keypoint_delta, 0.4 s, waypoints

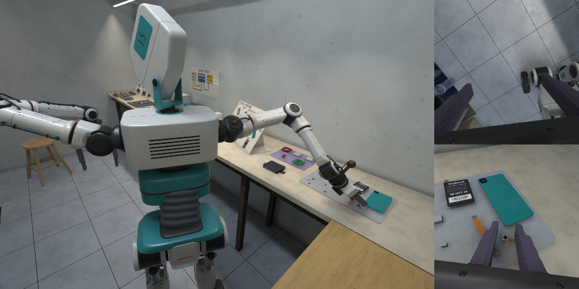R 665 611 749, 76 64 8, 10 0 -99, 31. L -549 531 872, 0 100 0, 95 0 30, 128. Base. Camera 1446, 1 42 91, 100 -2 0

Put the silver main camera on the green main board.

R501513499502499491500499511 L500500500 B500500500
